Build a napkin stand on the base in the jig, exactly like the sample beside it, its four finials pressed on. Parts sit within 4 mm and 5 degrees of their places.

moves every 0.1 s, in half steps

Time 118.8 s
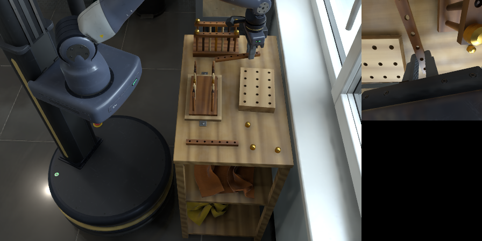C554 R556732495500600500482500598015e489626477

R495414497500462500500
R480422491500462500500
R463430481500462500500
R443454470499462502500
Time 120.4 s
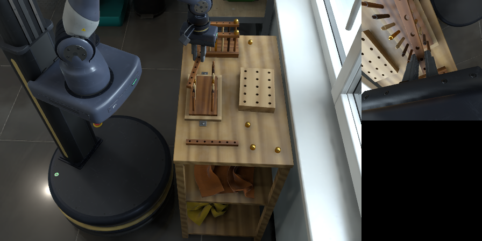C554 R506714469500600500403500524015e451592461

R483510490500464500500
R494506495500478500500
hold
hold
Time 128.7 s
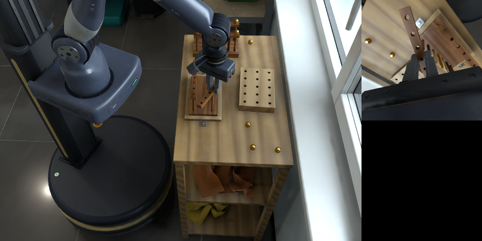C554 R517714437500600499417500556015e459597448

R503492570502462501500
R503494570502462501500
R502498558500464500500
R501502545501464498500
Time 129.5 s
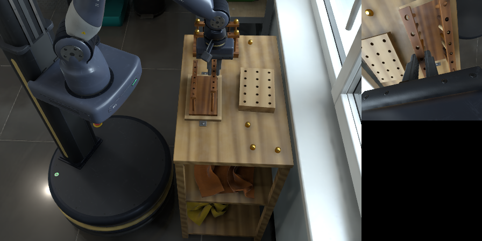C554 R519715455500600500400500507015e460597456

R496500498500498500500
hold
R498498499
R498500499
R498508499
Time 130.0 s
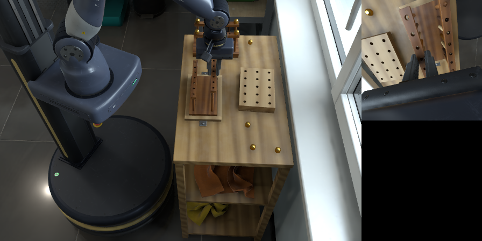C554 R518715455500600500400500507015e460597456

R498518499
R498522499
R498524499
R498526499
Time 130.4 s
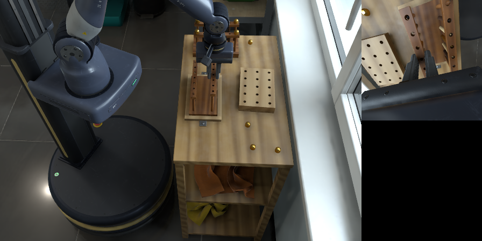C554 R518720455500600500400500507015e463598456

R498524499
R498514499
hold
hold
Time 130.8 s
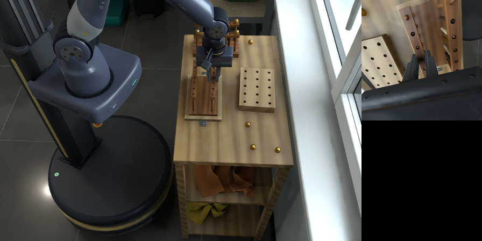C554 R519723455500600500400500507015e465600456

R498500499500500500517
hold
hold
hold
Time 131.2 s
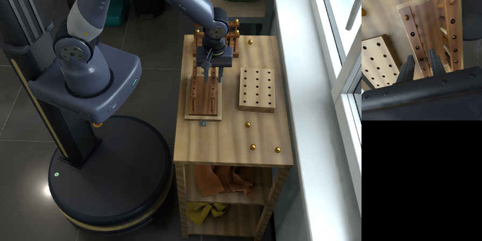C554 R518723455500600500400500507032e465600456

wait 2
R498496499
R498492499
R498480499
R498464499
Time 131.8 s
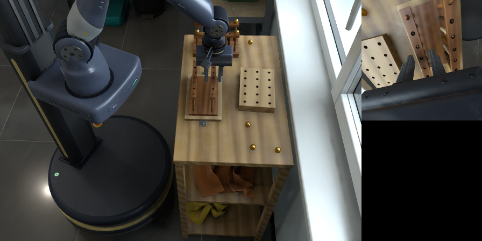C554 R518722455500600500400500507032e464599456

R508462486
R529476465
R547500447
R556522435
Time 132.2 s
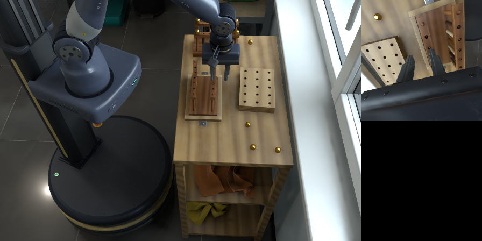C554 R524717449500600500400500507032e465600453

R558534432
R559538430
R558538432
R557540434
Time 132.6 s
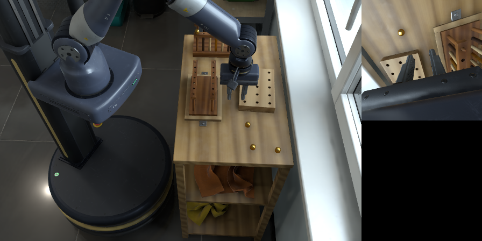C554 R537725434499600500400499507032e477609445

R549546441
R535552457
R521546474
R508534488
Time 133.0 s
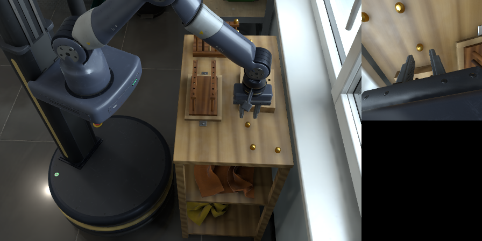C554 R546735425499600500400499507032e486620439

R502522496
R498508499
R498500499
hold
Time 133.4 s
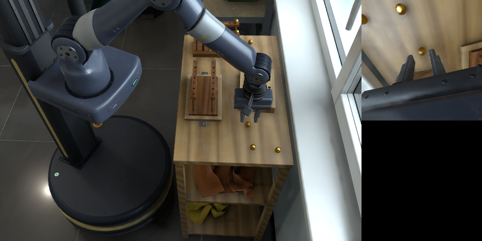C554 R546738424500600500400500507032e487622439

hold
R497520501
R497540503
R497540503
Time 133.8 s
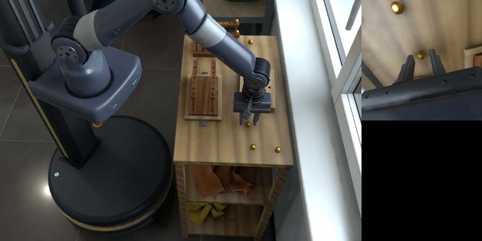C554 R546744424500600500400500507032e489625438

R497524501
R498512499
hold
R498498499500500500468
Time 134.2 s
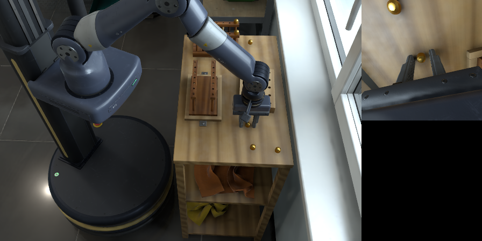C554 R546746424500600500400500507032e490627438

hold
hold
hold
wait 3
R498496499
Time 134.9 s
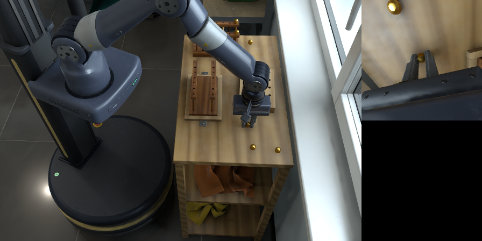C554 R546746424500600500400500507016e490627438

R498490499
R495470502
R489448504
R473428512
